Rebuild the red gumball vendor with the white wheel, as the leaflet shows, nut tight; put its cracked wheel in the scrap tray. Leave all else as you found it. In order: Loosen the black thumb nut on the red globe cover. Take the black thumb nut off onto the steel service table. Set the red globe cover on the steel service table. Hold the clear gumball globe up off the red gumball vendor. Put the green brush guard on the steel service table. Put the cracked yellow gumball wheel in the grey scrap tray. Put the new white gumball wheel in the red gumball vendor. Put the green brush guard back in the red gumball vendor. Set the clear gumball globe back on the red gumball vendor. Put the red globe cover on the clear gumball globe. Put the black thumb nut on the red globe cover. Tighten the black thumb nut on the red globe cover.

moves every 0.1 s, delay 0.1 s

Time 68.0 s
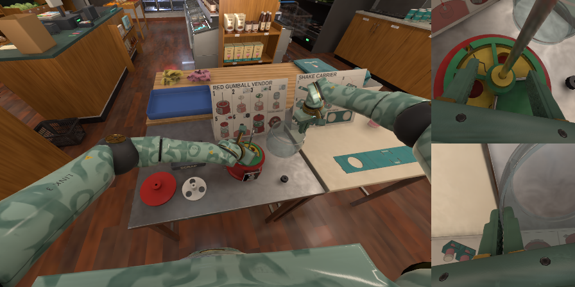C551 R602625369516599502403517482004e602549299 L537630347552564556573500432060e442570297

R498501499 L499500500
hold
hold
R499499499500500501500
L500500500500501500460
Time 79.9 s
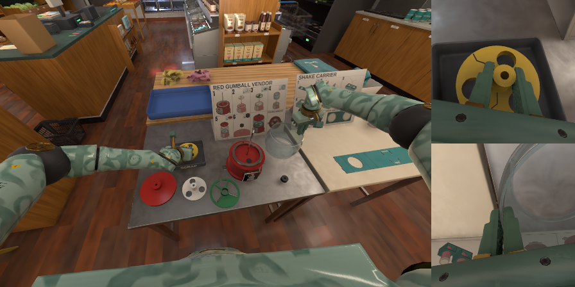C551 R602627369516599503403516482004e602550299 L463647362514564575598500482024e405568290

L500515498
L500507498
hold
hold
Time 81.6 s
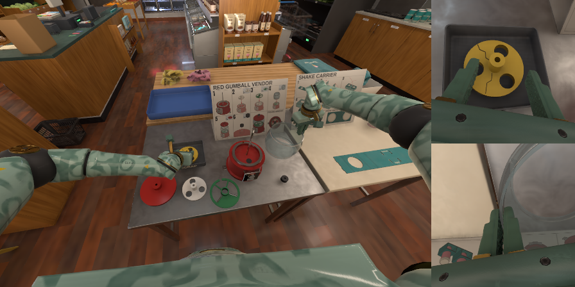C551 R602627369516599503403516482004e602550299 L464638349505566575600499493060e400568287

L514498454499479501500
L516501454500479501500
L516503454502479501500e535546483
L516505454503481501500
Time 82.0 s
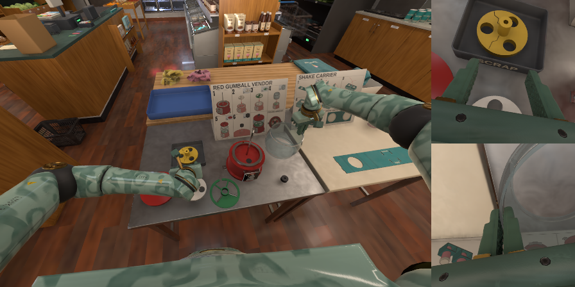C551 R602627369516599503403516482004e602550299 L470637329483568572597500523060e409582284

L515505460503485501500
L511503469502489502500
L507502480501494501500
L503501491
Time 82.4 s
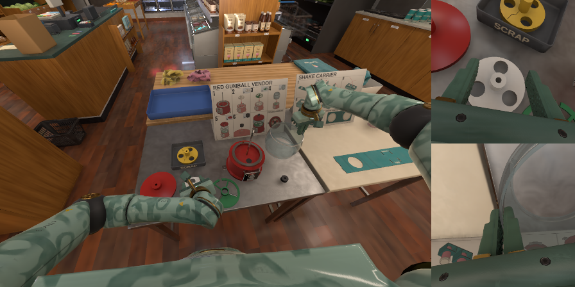C551 R602626369516599503403516482004e602550299 L475638312466565568590500545060e422600271

L501500498501499500500
hold
hold
L498512504
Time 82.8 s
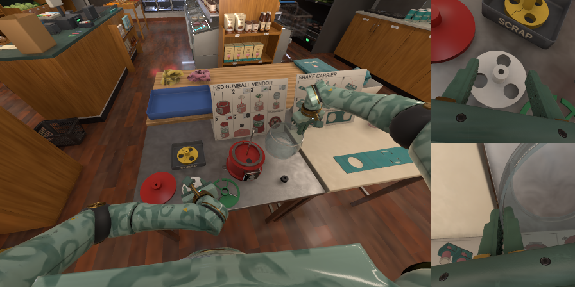C551 R602626369516599503403516482004e602550299 L476639310464564568588500547060e424603269

L495524509
L494528512
L495527511500499500500
L496520508
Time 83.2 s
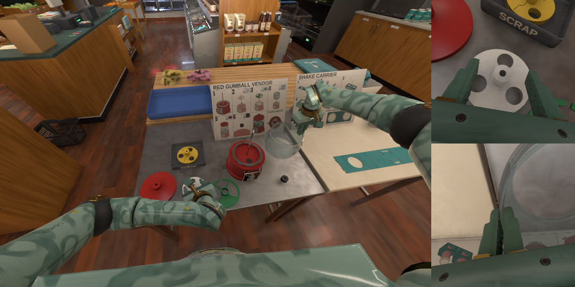C551 R602626369516599503403516482004e602550299 L475647314464564568588500547060e424599273

L497513505e501494508
hold
L500501500
hold
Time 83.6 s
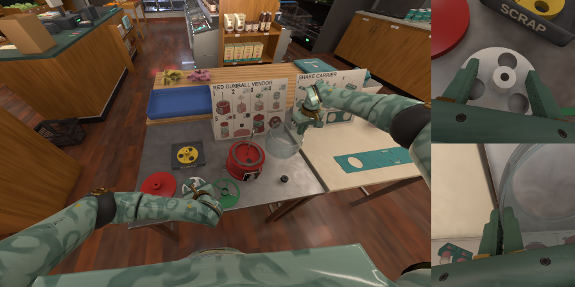C551 R602626369516599503403516482004e602550299 L473653316463564568588500548060e425597276

hold
L500499500500500500460
L500499500500500500460
L500499499500500500461
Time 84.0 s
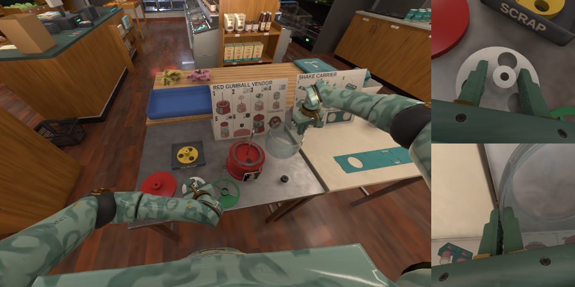C551 R602626369516599503403516482004e602550299 L473653316463564568588500548025e425597276

hold
L500498499
L500489500
L502478501499502500500
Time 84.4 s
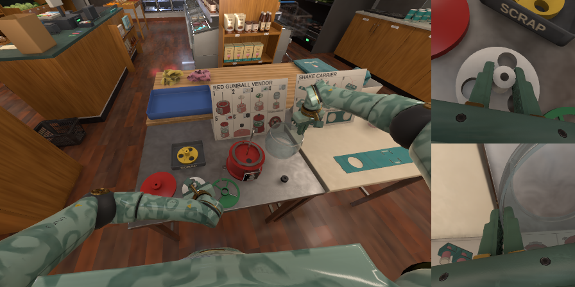C551 R602626369516599503403516482004e602550299 L474653316463564568588500548024e424597276

L510469505497505500500
L517463509496509499500
L523459512495513499500
L525457513494515499500e502476523
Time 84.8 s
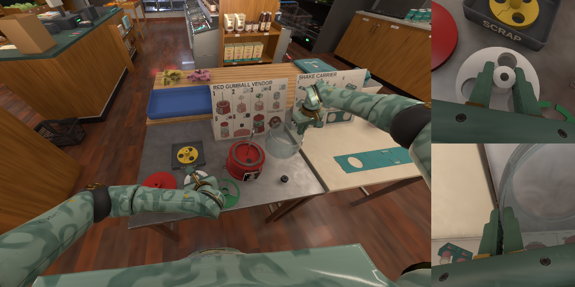C551 R602626369516599503403516482004e602550299 L479639319471568568593501538024e423595278

L527456513494517499500
L528455513495520499500
L528456512496521498500
L528455512497521498500
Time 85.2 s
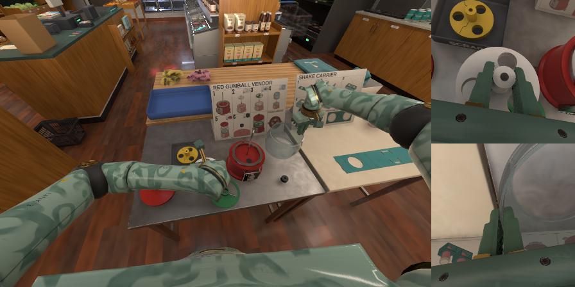C551 R602626369516599503403516482004e602550299 L491619325491574567599503511024e424583288

L527454513498522498500
L528454513500523497500
L528455513501523497500
L530456514502522497500
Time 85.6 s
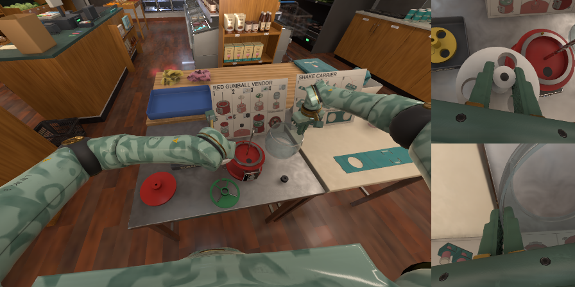C551 R602626369516599503403516482004e602550299 L504600331515576564597500477024e424569296

L533459516504521496500
L536464518505520496500
L541472521506519496500
L543484523507516496500
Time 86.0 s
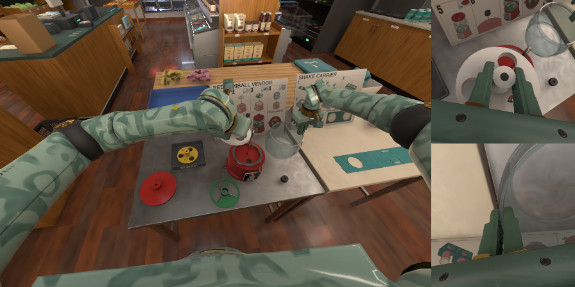C551 R602626369516599503403516482004e602550299 L519583338538571559585498448024e427560300

L542498522507514497500
L536510519506511497500
L522515512504506498500
L507514504502502499500
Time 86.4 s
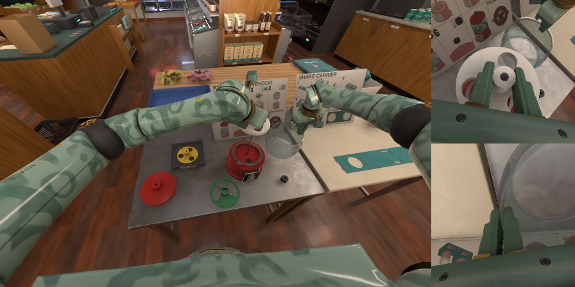C551 R602626369516599503403516482004e602550299 L536584347551565556574500432024e437560301

L500509500
L499503500500500499500
hold
hold
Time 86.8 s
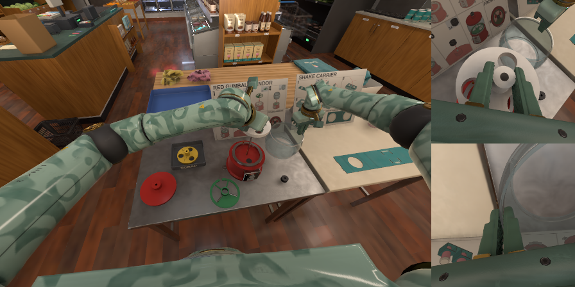C551 R602626369516599503403516482004e602550299 L537587347553564556573500431024e439563300

hold
L499500499
L498500499
L498500499
L499500499
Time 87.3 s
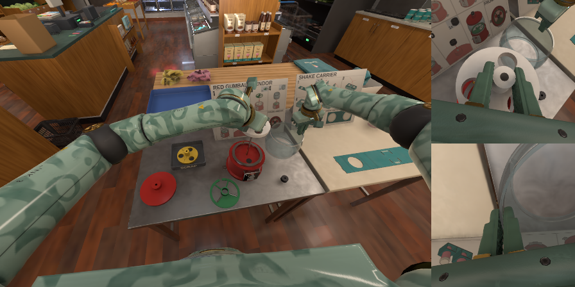C551 R602626369516599503403516482004e602550299 L537587348553564556573500432024e438563300

hold
hold
L501503499
L501506499
L500508499
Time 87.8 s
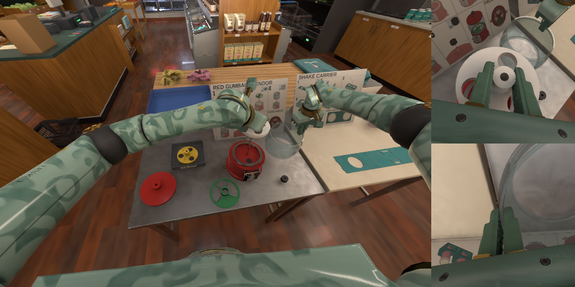C551 R602626369516599503403516482004e602550299 L537588347553564556573500432024e438564300

L500507499
L500504499
hold
hold
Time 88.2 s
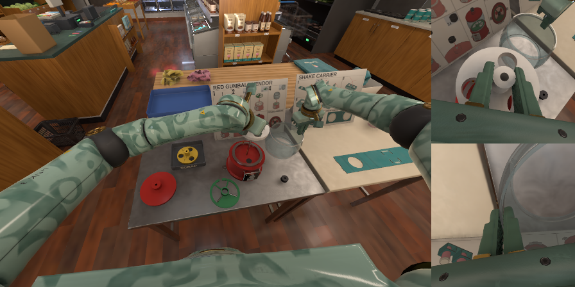C551 R602626369516599503403516482004e602550299 L537591347553564556573500432024e438565299

hold
hold
hold
L500498499
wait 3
L500515500
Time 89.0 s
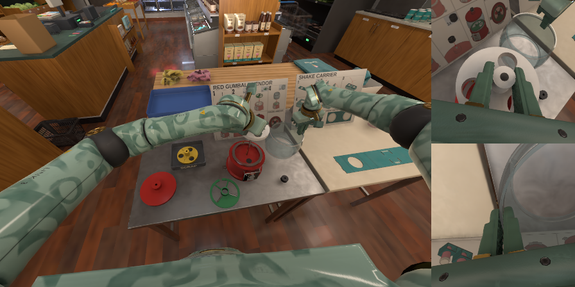C551 R602626369516599503403516482004e602550299 L537591347553564556573500432024e438565299

L500533500500499500500
L500542499500498500500
L500544499500498500500
L500546499500498500500
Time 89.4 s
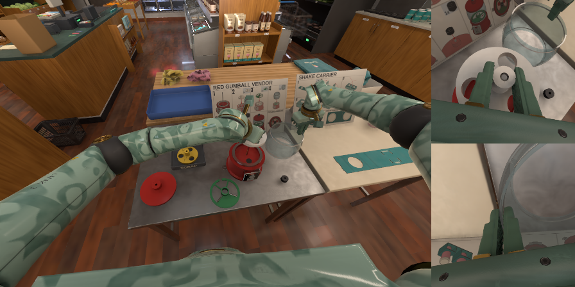C551 R602626369516599503403516482004e602550299 L537603347552564557574500433024e439571297

L499546499500498500500
L499541500500498500500e506523486
L499535499500498499500e506519488
L499525499e505512492
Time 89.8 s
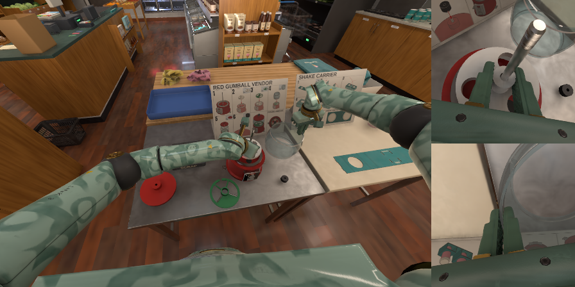C551 R602626369516599503403516482004e602550299 L537623348550565558576500435024e442581291

L500516500501499500500
L500508499
hold
hold
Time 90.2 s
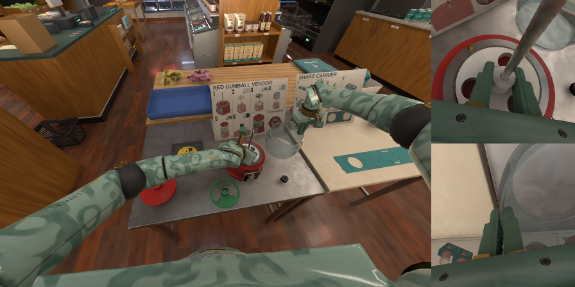C551 R602626369516599503403516482004e602550299 L537631348549564559577500436024e443585289

L500499500500500500536
hold
hold
L499499499
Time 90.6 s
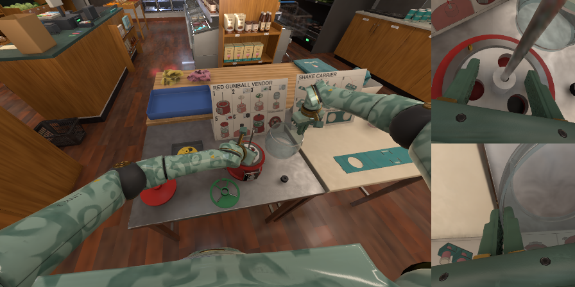C551 R602626369516599503403516482004e602550299 L537631348549564559577500436060e444585289

L498498498
L493491492
L487482484
L482477478
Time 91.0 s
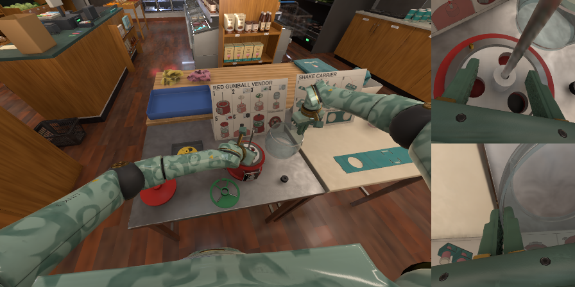C551 R602627369516599503403516482004e602550299 L536630346549564559577500436060e441585289

L480476475
L478483472
L477494469
L475507466
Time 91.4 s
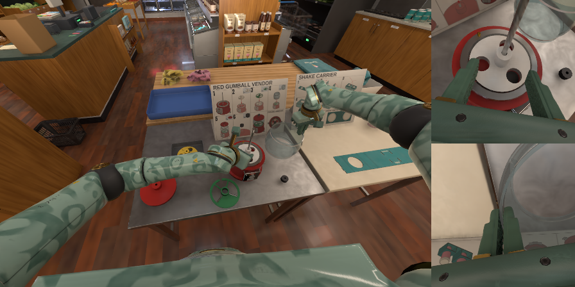C551 R602626369516599503403516482004e602550299 L527621336549564559577500436060e429586288

L475517464
L477525465
L478530467
L479531470
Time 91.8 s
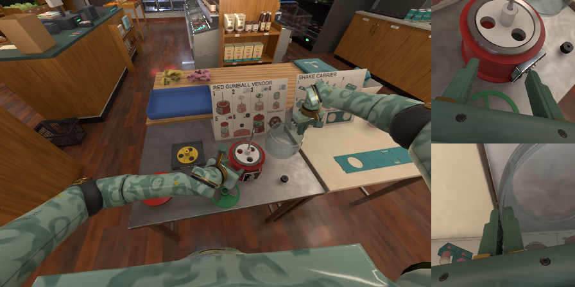C551 R602626369516599503403516482004e602550299 L516627321549564559577500436060e418592279

L481531471
L485525476
L489518483
L494510491
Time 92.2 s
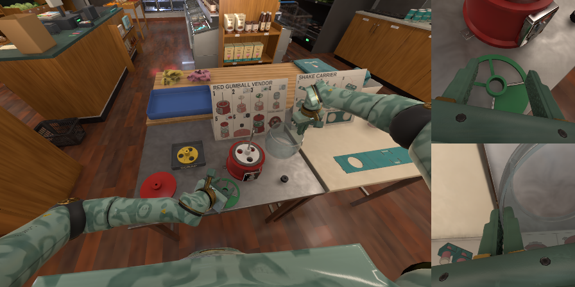C551 R602626369516599503403516482004e602550299 L508640309549564559577500436060e410597269

hold
hold
hold
L503511504500499500500
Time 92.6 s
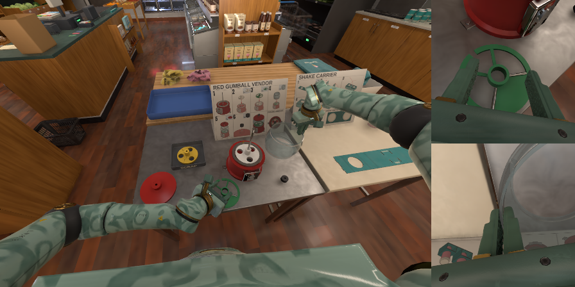C551 R602626369516599503403516482004e602550299 L507642307549564559577500436060e408598267

L506523508500498500500
L508526509500497500500
L507525508500497500500
L505519506
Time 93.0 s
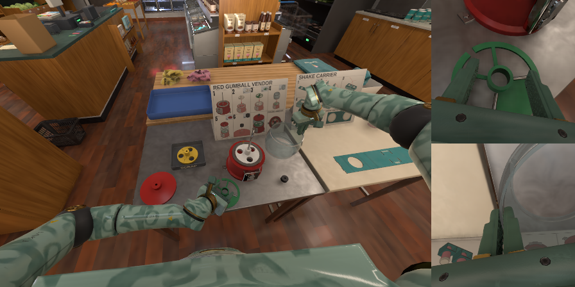C551 R602626369516599503403516482004e602550299 L510652310547564561579500439060e413601266

L503512504500499500500
L501506502
hold
hold
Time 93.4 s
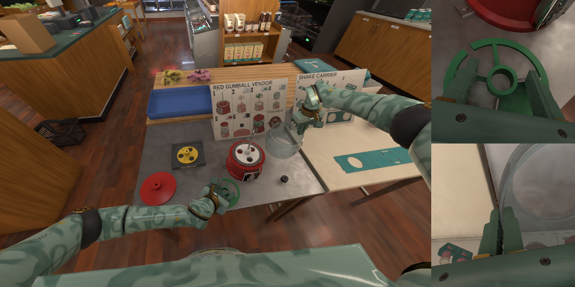C551 R602626369516599503403516482004e602550299 L511657312546564561580500440060e417602266

L500499499500500500460
L500499499500500500460
L500500500500500500460
L499500500500500500490
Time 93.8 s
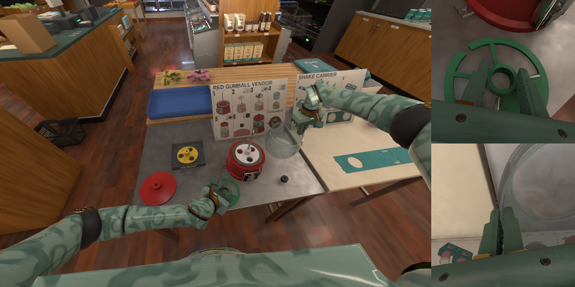C551 R602626369516599503403516482004e602550299 L511656312546564561580500440035e417602266

L499498500500500501490
L500487500500500501490
L500473499
L497461496
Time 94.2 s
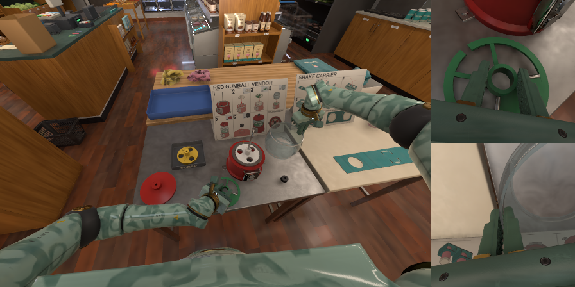C551 R602626369516599503403516482004e602550299 L511652312546564561580500440035e416602266

L495453495500501500500
L495447496500502500500
L498444499500502500500
L504446506500502500500
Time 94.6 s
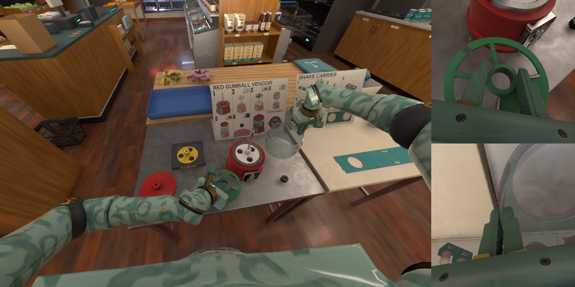C551 R602626369516599503403516482004e602550299 L509631310547564560579500438035e411597270

L510446513500502500500
L516449519500502500500
L519452523500502500500
L521454526501502500500e523477527
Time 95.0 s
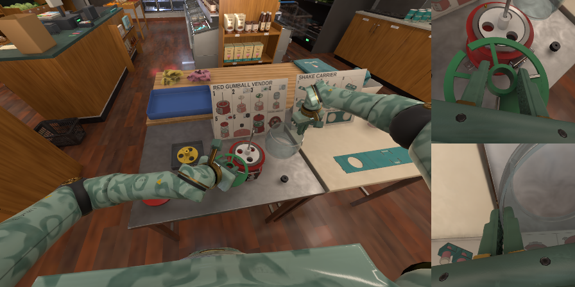C551 R602626369516599503403516482004e602550299 L514609317549565559577500436035e415590280

L521455527501503500500e524475525
L522458529
L524462532500502499500
L528473537500502499500
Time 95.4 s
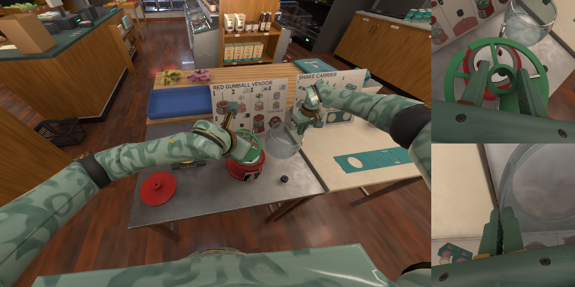C551 R602626369516599503403516482004e602550299 L524590330551564557575500434035e426578292

L529487539
L525504534501501499500
L517519524501501499500
L508530512
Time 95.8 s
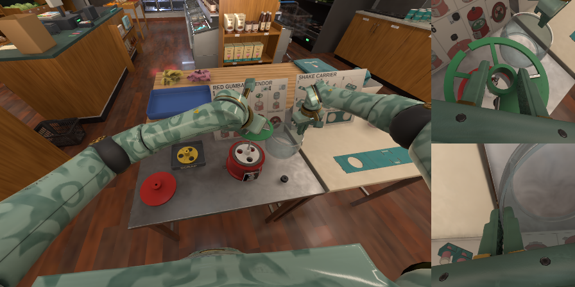C551 R602627369516599503403516482004e602550299 L535588345552565556573500432035e438570297

L502537504
L499543500e500524488
L499547499
L499544499
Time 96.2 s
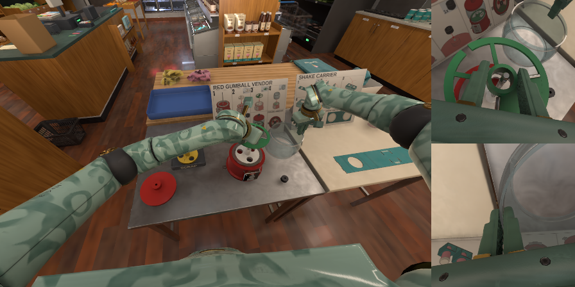C551 R602626369516599503403516482004e602550299 L537605348553564556573500432035e440577294

L499538499
L499529498
L500518498
L500508499
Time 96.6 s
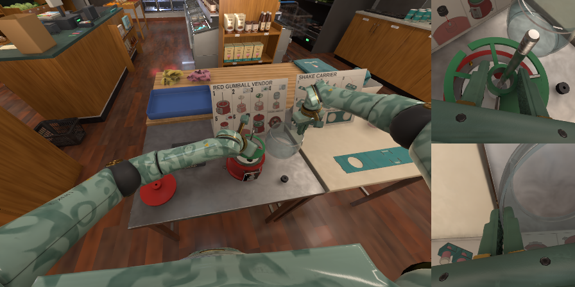C551 R602626369516599503403516482004e602550299 L537620347553564556573500432035e441584290

hold
hold
L499503499500504500500
L499507498500507500500
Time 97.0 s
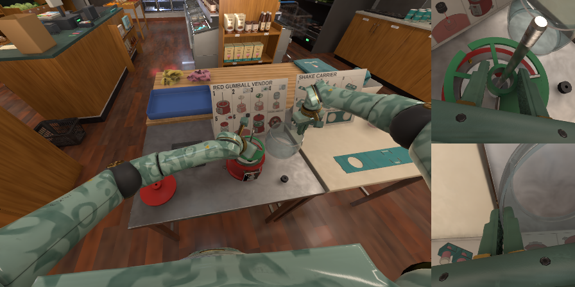C551 R602626369516599503403516482004e602550299 L537621347553564555572500431035e441584289

L499507499
L499506500
L499504499
hold
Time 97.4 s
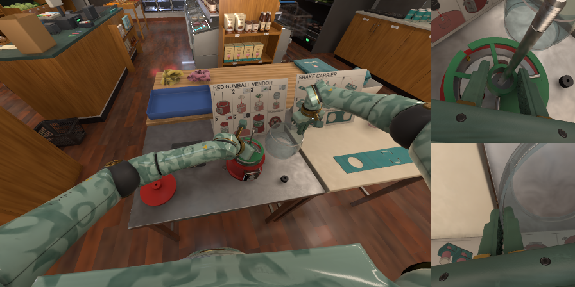C551 R602626369516599503403516482004e602550299 L537624347556564552569500427035e440584289

hold
hold
L500506499
L500512499
L500513499
